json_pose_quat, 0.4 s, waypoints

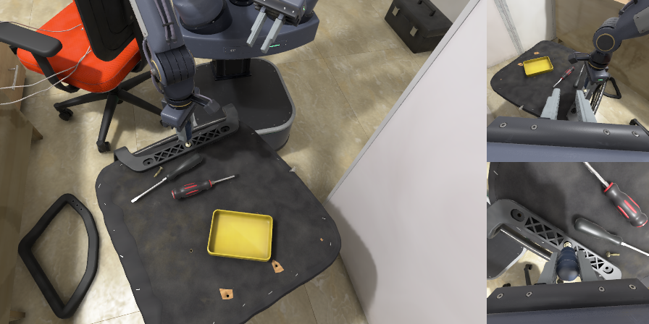R 450 -272 626, 0 0 -100, 81 -59 0, 30. L 399 -77 836, 56 -59 -57, -73 -69 0, 26. Camera 943 -277 1275, -48 17 -86, 25 97 6
{"right": {"position": [0.450, -0.272, 0.626], "rotation": [0.001, 0.891, 0.454, 0.001], "gripper": 0.030}, "left": {"position": [0.399, -0.077, 0.836], "rotation": [0.182, 0.815, -0.350, 0.424], "gripper": 0.026}}

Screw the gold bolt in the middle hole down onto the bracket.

{"right": {"position": [0.450, -0.273, 0.623], "rotation": [0.002, 1.000, 0.009, 0.000], "gripper": 0.000}, "left": {"rotation": [0.183, 0.814, -0.351, 0.424]}}
